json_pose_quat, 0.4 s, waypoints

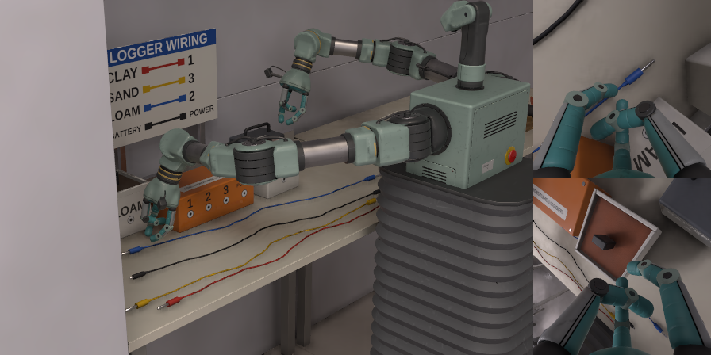R 634 14 1048, 0 47 -88, 0 -88 -47, 24, tips 0 28 102, 14 8 147, -14 8 147. L 546 599 899, 19 30 -93, 17 93 33, 23, tips 0 -28 102, 13 -7 147, -13 -7 147. Base. Camera -1030 1785 1821, 65 -66 -37, -71 -70 0
{"right": {"position": [0.634, 0.014, 1.048], "rotation": [0.241, -0.971, 0.001, 0.000], "gripper": 0.024, "thumb": [0.000, 0.028, 0.102], "index": [0.014, 0.008, 0.147], "middle": [-0.014, 0.008, 0.147]}, "left": {"position": [0.546, 0.599, 0.899], "rotation": [0.078, 0.098, 0.979, 0.163], "gripper": 0.023, "thumb": [0.000, -0.028, 0.102], "index": [0.013, -0.007, 0.147], "middle": [-0.013, -0.007, 0.147]}, "base": [0.000, 0.000, 0.000]}

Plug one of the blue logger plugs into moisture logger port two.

{"right": {"gripper": 0.023, "index": [0.013, 0.008, 0.147]}, "left": {"position": [0.547, 0.600, 0.896], "rotation": [0.079, 0.099, 0.978, 0.163], "gripper": 0.022}}
